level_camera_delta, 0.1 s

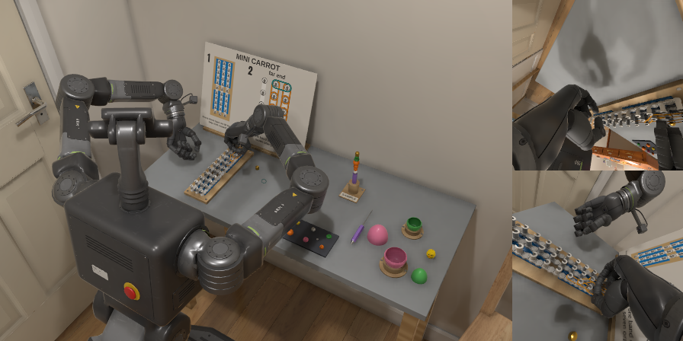R -123 1094 1254, -8 100 5, -82 -9 57, 0, tips 18 41 107, 19 52 108, 7 45 63, -10 43 56, -22 42 51. L -249 1072 1223, 65 28 -71, 51 -85 13, 1, tips 18 -35 106, 18 -59 108, 6 -43 74, -10 -40 66, -22 -39 59. Base. Camera 1132, -4 69 73, 100 5 0

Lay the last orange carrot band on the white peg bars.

R499502498500500501500t500505497i501495497m500500500r499500500l500500500 L500500500500500500501t500500500i500500499m500499499r500500500l501500500 B500500500
